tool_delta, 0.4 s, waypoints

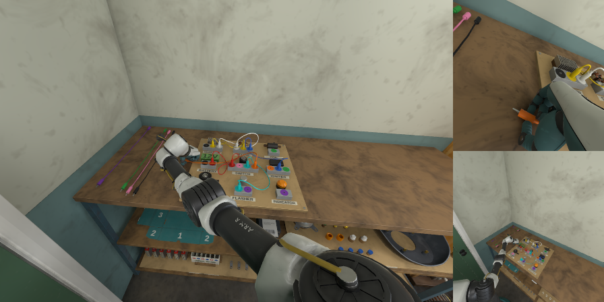R -176 577 668, -16 98 8, 43 0 90, 2, tips 18 33 106, 19 56 108, 6 43 73, -10 40 65, -21 39 59. Base. Head -41 34. Camera 561, 2 60 80, 100 -4 0

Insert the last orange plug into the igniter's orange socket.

R503500487500500500498t501514493i502487493m500500495r500500495l501501496 B500500500
